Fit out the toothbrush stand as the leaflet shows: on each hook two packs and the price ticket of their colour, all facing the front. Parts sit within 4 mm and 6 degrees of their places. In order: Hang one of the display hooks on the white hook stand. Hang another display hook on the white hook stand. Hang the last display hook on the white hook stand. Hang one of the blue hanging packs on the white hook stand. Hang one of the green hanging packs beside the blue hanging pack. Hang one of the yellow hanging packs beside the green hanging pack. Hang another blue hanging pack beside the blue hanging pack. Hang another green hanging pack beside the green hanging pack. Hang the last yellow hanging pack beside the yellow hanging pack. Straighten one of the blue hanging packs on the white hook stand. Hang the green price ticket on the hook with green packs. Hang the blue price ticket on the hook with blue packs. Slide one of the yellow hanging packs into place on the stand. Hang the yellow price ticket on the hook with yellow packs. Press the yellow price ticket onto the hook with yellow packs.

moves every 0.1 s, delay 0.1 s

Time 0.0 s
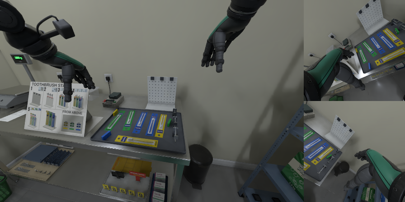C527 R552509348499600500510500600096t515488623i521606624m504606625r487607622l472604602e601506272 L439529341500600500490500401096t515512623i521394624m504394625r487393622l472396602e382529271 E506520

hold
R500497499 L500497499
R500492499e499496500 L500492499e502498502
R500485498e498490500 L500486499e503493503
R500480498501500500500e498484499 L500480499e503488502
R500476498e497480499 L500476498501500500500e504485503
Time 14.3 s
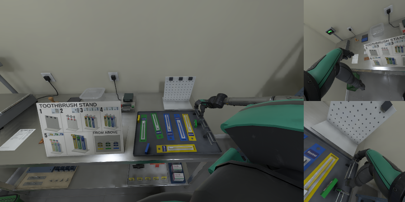C539 R586630390499600504497496600069t515500625i524584626m506586625r490540566l479539559e613536298 L380527294500600500552500415096t515512623i521394624m504394625r487393622l472396602e380537212 E469539

Rt500512501i499495500m500493499r500500498l500500498
Rt501521500i499491499m500489498r500500497l500500497
Rt501521500i499490499m500490498
R500497500t501521499i499488499m500489498r500500497l501501497
R500493500r500500497
R500485500l501501498
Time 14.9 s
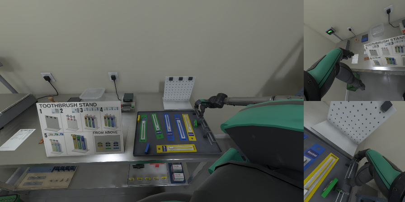C539 R586629390499600504497496600064t515503625i523583626m507583625r490540561l479540555e613536298 L380527294500600500552500415096t515512623i521394624m504394625r487393622l472396602e380537212 E469539

R500477500t501521499r500500497l500500498
R500466500e508497484
R500457501r500501497l500500498e507498482
R495452506498500500500e504499489
R490452512497500500500
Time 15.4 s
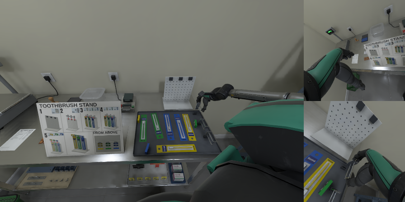C539 R585611391499600503497497600064t515503625i523583626m507583625r490540558l479540553e616535291 L380527294500600500552500415096t515512623i521394624m504394625r487393622l472396602e379537212 E469539

R486454518496500500500i500489499r500501498l500501499
R483455522496500501500
R485452523497500501500
R489450521499501501500r499502499l500501499
R492447518500501502500
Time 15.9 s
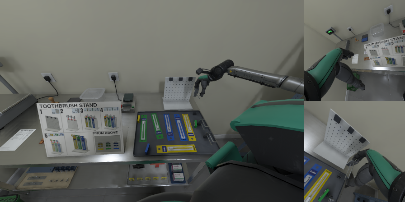C539 R578587401498600498497502600064t515503625i524582626m507583625r490542556l478541551e612534299 L380528294500600500552500415096t515512623i521394624m504394625r487393622l472396602e380537212 E469539

R494446517
R495449520501500501500
R494455526502500500500
R496467535502500498500
R499480542501499497500
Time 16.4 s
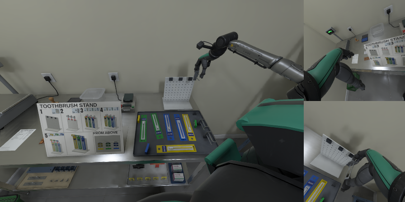C539 R576562414497600500498500600064t515503625i524582626m507583625r490543556l478542551e604532312 L380528294500600500552500415096t515512623i521394624m504394625r487393622l472396602e379537212 E469539

R501495541
R502505535501500498500
R502509523
R501508513
R501505505
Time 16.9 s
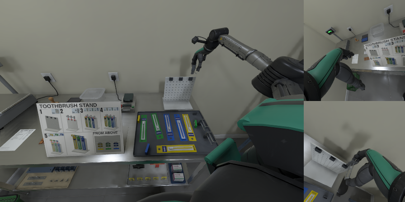C539 R576563429499600500497500600064t515503625i524582626m507583625r490543556l478542551e592532323 L380528294500600500552500415096t515512623i521394624m504394625r487393622l472396602e380537212 E469539

hold
hold
hold
R500503500
R500506500
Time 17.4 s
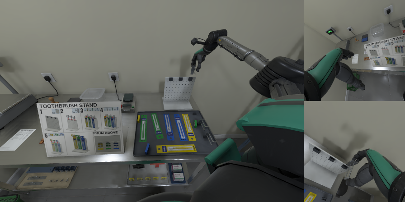C539 R576564429499600500497500600064t515503625i524582626m507583625r490543556l478542551e592532324 L380528294500600500552500415096t515512623i521394624m504394625r487393622l472396602e380537212 E469539

R500510499500500499500
R499512499t502521499m499490498
R499512499
R500511500
R500508500
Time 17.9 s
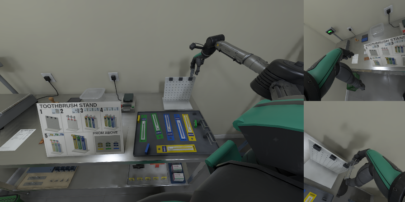C539 R576570429500600500497500600064t516503625i524583626m506582625r490543556l478542551e592533323 L380528294500600500552500415096t515512623i521394624m504394625r487393622l472396602e380537212 E469539

R500505500
hold
hold
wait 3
R499499499
hold
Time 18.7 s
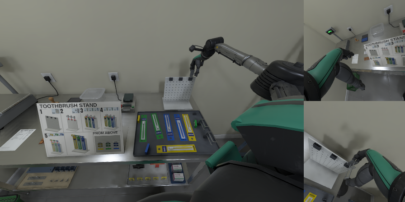C539 R576572429500600500497500600064t516503625i524583626m506582625r490543556l478542551e593534323 L380528294500600500552500415096t515512623i521394624m504394625r487393622l472396602e380537212 E469539

hold
hold
R500502499
R500506499499499500500
R500509500
R500509500
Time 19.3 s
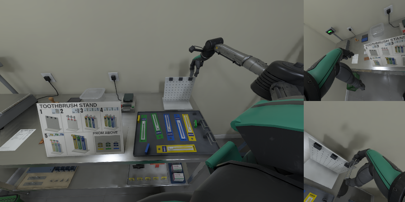C539 R576574429500600500496500600064t516503625i524583626m506583625r490543556l478542551e592534323 L380528294500600500552500415096t515512623i521394624m504394625r487393622l472396602e380537212 E469539

hold
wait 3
R500500499t500511501i499495500m500495500
Rt500501500i500500501m500499500
Rt500499500i500501500m500501500
Rt500498500i500501500m500502500
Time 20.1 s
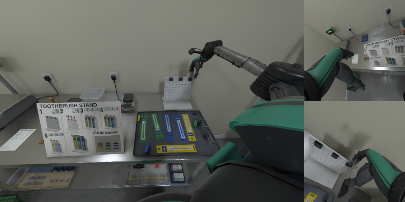C539 R576575429500600500496500600067t515502625i524584626m506584625r490543556l478542551e593535323 L380528294500600500552500415096t515512623i521394624m504394625r487393622l472396602e380537212 E469539

Rt500498500i500502500m500502500
R500500500t500498500i500503500m500503500
Rt500493500i500512500m500511500r500499504l500498503
Rt500495500m500511500l500499503
Rt500498500r500498507l501498506
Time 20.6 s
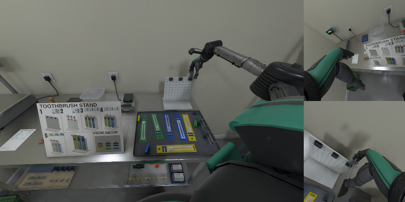C539 R576576429500600499496501600084t515495625i524595626m506594625r490542559l478541553e593535323 L380528294500600500552500415096t515512623i521394624m504394625r487393622l472396602e380537212 E469539

Rt500502500r500500504l501500503
R500497500r500501503l500500503
R500494500r500500502l500500502
R500488499r500500502
R500482498
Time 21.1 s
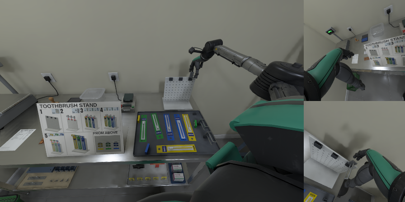C539 R576573429500600499496501600085t515497625i524597626m506596625r490541564l478540558e592534323 L380528294500600500552500415096t515512623i521394624m504394625r487393622l472396602e380537212 E469539

R501477492r500499501l501500501
R501474483r500499501
R502477470
R504482458r500499501l500499501
R506492450500500500500
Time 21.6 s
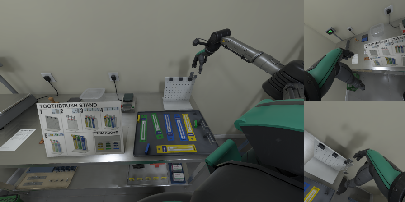C539 R577562418501600500496500600085t515497625i524597626m506596625r490540565l479540559e602532314 L380528294500600500552500415096t515512623i521394624m504394625r487393622l472396602e380537212 E469539

R507503447500500500500e533504456
R507514448500500501500e529507454 Le501502502
R507524452500500501500e524508454
R506531457e520505456
R507540460499501501500
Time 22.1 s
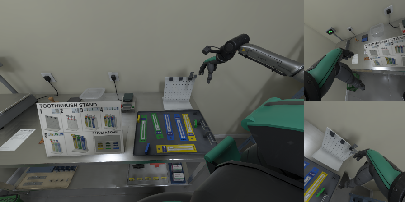C539 R580570392501600502497498600085t515497625i524597626m506596625r490540566l478539560e616535291 L380527294500600500552500415096t515512623i521394624m504394625r487393622l472396602e380537213 E469539

R507542464500501501500
R507544466
R507546469501500501500e506503468
R507547470e504504471
R507548471e503502474
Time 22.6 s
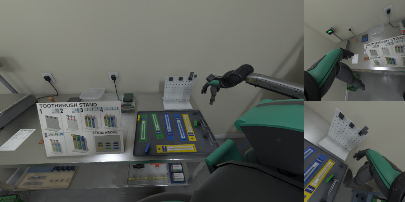C539 R584593375500600504498496600085t515497625i524597626m506596625r490540566l478539560e620536272 L380527294500600500552500415096t515512623i521394624m504394625r487393622l472396602e380537213 E469539

R507548473500501501500e502502480
R506545477501501501500e501503486
R504540483e500505492 Le500501500
R502532490e499507499
R501522496
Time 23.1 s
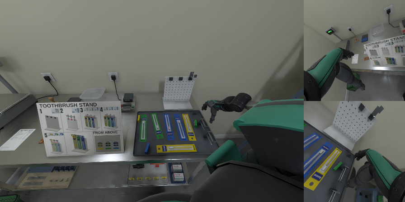C539 R586615364499600505499495600085t515497625i524597626m506596625r490540566l478539560e620538266 L380527294500600500552500415096t515512623i521394624m504394625r487393622l472396602e380537213 E469539

R500511499
R500504500
hold
hold
hold
R500503501500499500500
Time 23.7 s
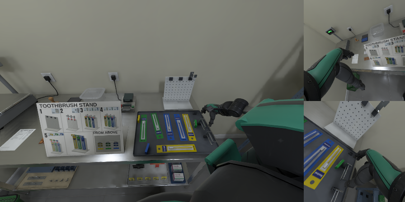C539 R586619364499600505498495600085t515497625i524597626m506596625r490540566l478539560e620538266 L380527294500600500552500415096t515512623i521394624m504394625r487393622l472396602e380537213 E469539

R501508501
R501514501499499500500
R500518501499499500500
R500520501
R500519500e499509505
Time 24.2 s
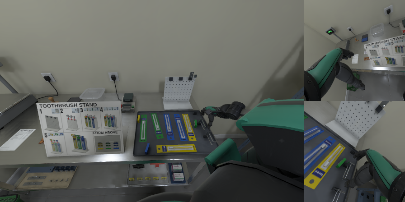C539 R586626365499600504497496600085t515497625i524597626m506596625r490540566l478539560e620540270 L380527294500600500552500415096t515512623i521394624m504394625r487393622l472396602e380537213 E469539

R500514500
R500508500
hold
hold
hold
